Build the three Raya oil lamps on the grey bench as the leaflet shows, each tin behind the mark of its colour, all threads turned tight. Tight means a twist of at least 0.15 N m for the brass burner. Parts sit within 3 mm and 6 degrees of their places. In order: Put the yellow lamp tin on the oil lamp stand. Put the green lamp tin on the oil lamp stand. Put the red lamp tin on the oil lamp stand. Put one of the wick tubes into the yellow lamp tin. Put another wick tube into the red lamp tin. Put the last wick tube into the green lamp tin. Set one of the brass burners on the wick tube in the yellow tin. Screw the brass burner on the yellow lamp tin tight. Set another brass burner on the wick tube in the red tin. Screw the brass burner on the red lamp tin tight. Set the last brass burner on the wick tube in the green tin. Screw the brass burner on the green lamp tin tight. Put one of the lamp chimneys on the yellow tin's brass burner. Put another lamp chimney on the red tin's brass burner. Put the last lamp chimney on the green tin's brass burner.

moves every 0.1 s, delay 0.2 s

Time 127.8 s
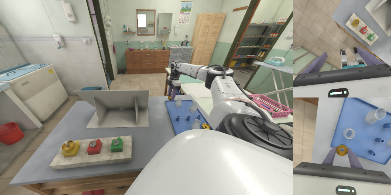C534 R549612415500600500524500403047e572540344 L412539262500600500562500579128e413485188 E448534

R500447500
R500447499
R498448497
R495451493
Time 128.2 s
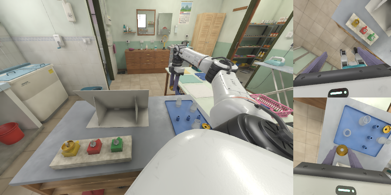C534 R549589415499600500524500403047e571533344 L412539262500600500562500579128e413485188 E448534

R487464479500496499500
R479480464500493499500
R476494456500492500500
R475501453499491501500e524509489
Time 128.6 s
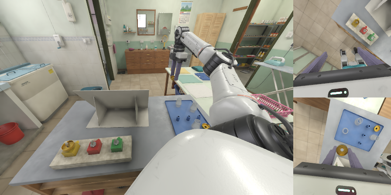C534 R546568411500600500526500404047e569528344 L412539262500600500562500579128e413485188 E448534

R474504452498491501500e519505490
R472505452498491501500e514504491
R472506452498491500500e509504494
R472506452498492500500e505504497
